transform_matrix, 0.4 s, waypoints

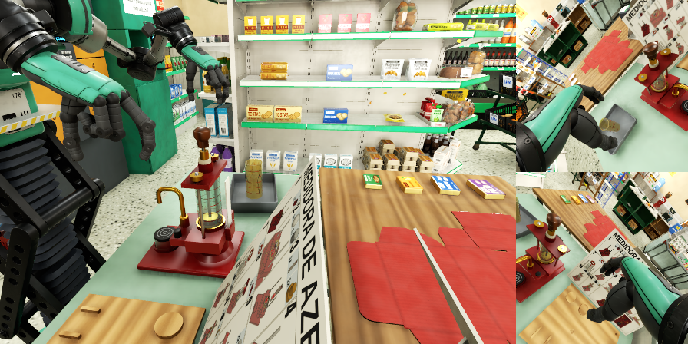R 416 -208 1113, 0 0 -100, 96 27 0, 80, tips 15 -1 124, 24 94 125, 7 94 125, -10 40 66, -22 39 60. L 416 208 1116, 1 1 -100, -96 26 0, 80, tips 15 1 124, 24 -94 125, 7 -94 125, -10 -40 66, -21 -39 60. Camera 691 -558 1255, -16 90 -41, 99 17 -1
right matrix: -0.269 0.963 -0.004 0.416 0.963 0.269 -0.001 -0.208 0.001 -0.004 -1.000 1.113; gripper: 0.080; thumb: 0.015 -0.001 0.124; index: 0.024 0.094 0.125; middle: 0.007 0.094 0.125; ring: -0.010 0.040 0.066; little: -0.022 0.039 0.060
left matrix: -0.264 -0.965 0.006 0.416 -0.965 0.264 0.006 0.208 -0.007 -0.004 -1.000 1.116; gripper: 0.080; thumb: 0.015 0.001 0.124; index: 0.024 -0.094 0.125; middle: 0.007 -0.094 0.125; ring: -0.010 -0.040 0.066; little: -0.021 -0.039 0.060

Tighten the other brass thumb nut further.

done
